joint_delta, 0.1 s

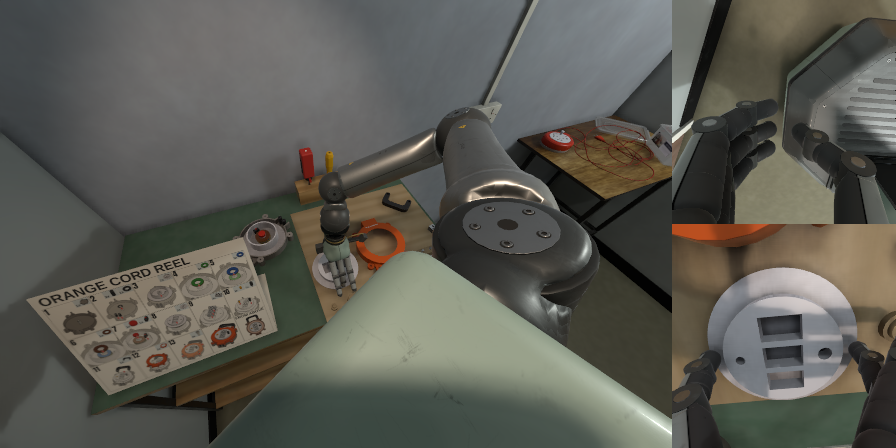R joints 70 66 -103 114 -64 -19 -19, 377 -332 834, -2 1 -100, -90 44 2, 124, tips 0 -72 145, 23 101 131, 0 70 146, -23 103 129. L joints 19 25 -127 49 -1 -18 -146, 121 283 435, 1 -1 -100, 1 -100 1, 13, tips 0 17 145, 23 -15 147, 0 -15 147, -23 -15 147. Torso joints 817. Base. Head -46 52. Camera 106 -55 1537, 43 -44 -79, -72 -70 0

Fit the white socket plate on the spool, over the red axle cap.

R500498501499499500501488t500508500i500502498m500492500r500499500 L500501500501500500500501t500500500i500499500m500499500r500499500 B500500500
